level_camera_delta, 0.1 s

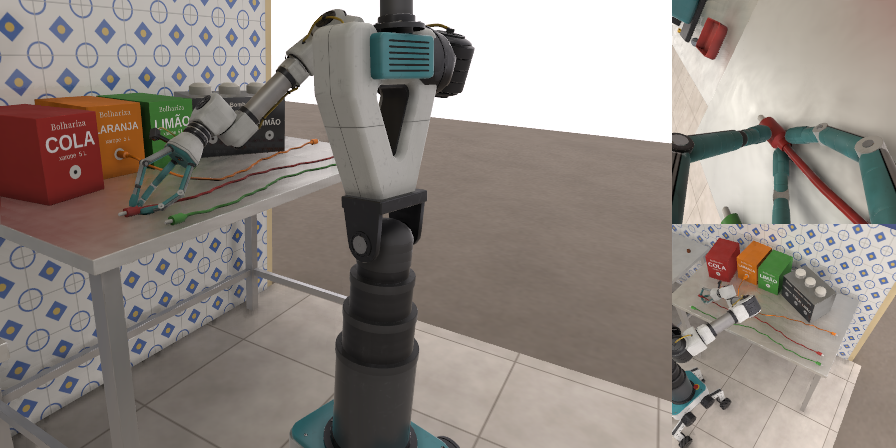R -407 347 1037, -42 63 -66, 34 78 53, 15, tips 0 -21 200, 10 2 200, -10 2 200. Base. Camera 1178, 1 33 94, 100 -4 0

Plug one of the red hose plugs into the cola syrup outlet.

R500483499500500499485t500509497i491499496m509499496 B500500500
